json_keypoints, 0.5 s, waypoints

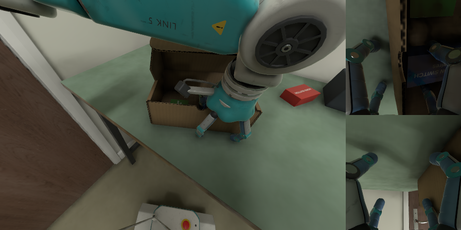R 543 -47 845, -2 66 -75, -72 51 47, 100, tips 0 -56 123, 57 0 123, 0 57 124, -56 0 123. L 361 -68 826, 26 1 -97, 68 70 19, 89, tips 0 51 123, 51 0 123, 0 -51 123, -51 0 123. Base. Head 8 48. Camera 155 11 1060, 66 9 -74, 14 -99 0
{"right": {"points": [546.2, -126.3, 935.0, 586.7, -77.2, 816.9, 500.0, -16.3, 873.6], "thumb": [0.0, -56.3, 123.2], "index": [56.8, 0.0, 122.7], "middle": [0.0, 57.3, 123.7], "ring": [-56.4, 0.0, 123.3]}, "left": {"points": [329.9, -68.2, 941.6, 398.6, -29.1, 836.1, 323.8, -106.0, 815.4], "thumb": [0.0, 51.4, 123.0], "index": [51.4, 0.0, 123.4], "middle": [0.0, -51.2, 123.2], "ring": [-51.3, 0.0, 123.1]}, "base": [0.0, 0.0, 0.000], "head": [0.140, 0.837]}

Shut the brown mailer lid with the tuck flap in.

{"right": {"points": [546.7, -125.5, 935.1, 586.8, -76.6, 816.7, 499.9, -15.8, 873.4], "thumb": [0.0, -56.4, 123.1], "index": [57.2, 0.0, 122.7], "middle": [0.0, 57.2, 123.4], "ring": [-56.7, 0.0, 123.3]}, "left": {"points": [319.0, -68.5, 966.8, 389.5, -27.1, 861.7, 310.4, -108.4, 840.1], "thumb": [0.0, 53.8, 123.0], "index": [54.3, 0.0, 123.3], "middle": [0.0, -53.9, 123.4], "ring": [-53.7, 0.0, 123.1]}, "base": [-1.1, 0.0, 0.000], "head": [0.141, 0.836]}
